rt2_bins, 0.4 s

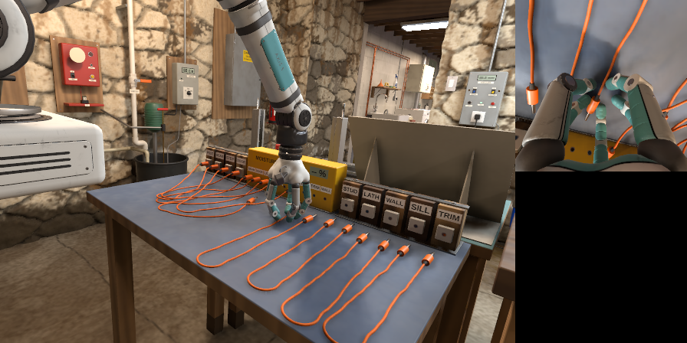R 625 -72 775, 1 0 -100, 50 87 0, 36, tips 0 -26 146, 25 -8 147, 16 21 147, -16 21 147, -24 -8 147. Base. Camera 4 -519 1074, 72 65 -24, 68 -74 6

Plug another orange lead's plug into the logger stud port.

0 128 128 128 128 128 128 236 128 133 127 122 130 126 124 123 126 132 123 126 134 130 126 128 128 128
